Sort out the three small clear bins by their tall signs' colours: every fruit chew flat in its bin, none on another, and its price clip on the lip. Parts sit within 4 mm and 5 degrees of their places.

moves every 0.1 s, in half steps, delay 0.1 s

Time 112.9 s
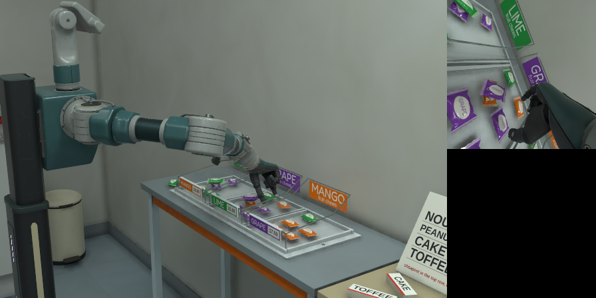C515 R533662719535593489543494590046t515505624i515588625m507544573r490541564l479539559e487590626

R520500514493438481500r500499501
R517498513495450485500
R512500509496462489500
R509496507497468491500r500500501
R508498506497472491500
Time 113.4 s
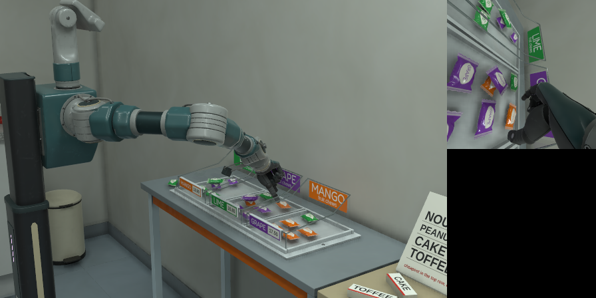C515 R538662722548588504498497600048t515504624i515589625m506544574r490540565l479539560e487583629

R511502507496472489500e505518507
R508510506496468489500e500558489
R508514504497470491500e496564489
R503510503498480494500e499548496
R499504503499490496500e500526500
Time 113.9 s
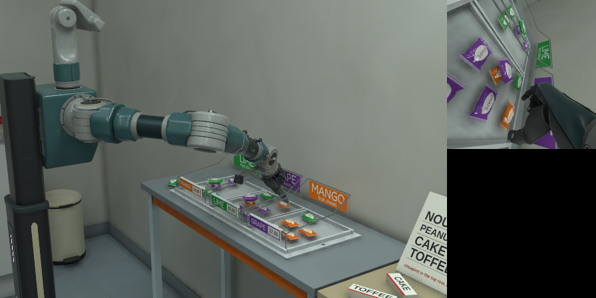C515 R542664724552584515472500596048t515504624i515589625m506544574r490540566l479539560e488588629

hold
R496498501
hold
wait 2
R499506498500498500500
R501516496
